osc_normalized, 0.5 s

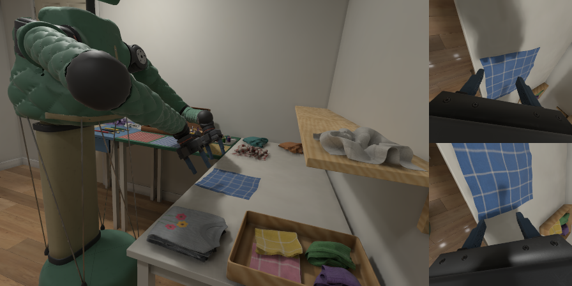R 612 4 861, 56 3 -82, 82 -7 56, 66. L 612 227 860, 50 -29 -82, 81 -19 56, 70. Base. Camera 931 -849 1213, -29 92 -25, 94 32 8

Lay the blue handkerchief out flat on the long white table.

[0.019, 0.006, 0.033, -0.020, 0.007, -0.021, -0.20, 0.019, -0.002, 0.031, -0.002, 0.003, -0.021, -0.27, 0.000, 0.000, 0.000]
